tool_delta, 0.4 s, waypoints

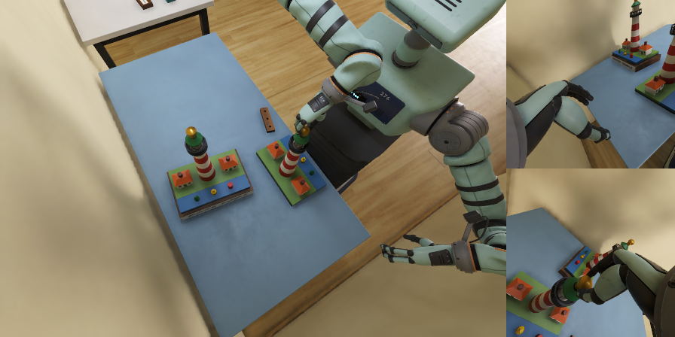R 161 517 332, 0 100 -2, -91 -1 -42, 13, tips 12 19 104, 13 52 105, 5 38 53. L 400 598 52, -17 90 40, 92 0 40, 59, tips 12 -4 104, 18 -76 105, 4 -75 105. Base. Camera 819, 4 92 39, 100 -5 0

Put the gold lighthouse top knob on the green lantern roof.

R501501500500500512502t500498500i500501500m500500501 L499500500500500500501t500500500i500500500m500500500 B500500500
